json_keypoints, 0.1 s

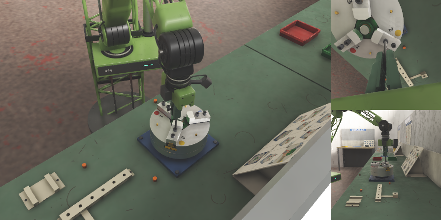R 831 90 198, 0 0 -100, 98 19 0, 5. Base. Camera 1393 -103 838, -67 19 -72, 25 97 2
{"arm": {"points": [831.0, 90.6, 317.6, 818.5, 88.0, 197.6, 843.5, 92.8, 197.6]}, "base": [0.0, 0.0, 0.000]}

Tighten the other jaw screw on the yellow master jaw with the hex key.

{"arm": {"points": [831.9, 90.9, 317.6, 823.4, 85.6, 197.6, 840.6, 95.9, 197.6]}, "base": [0.1, -0.1, 0.000]}
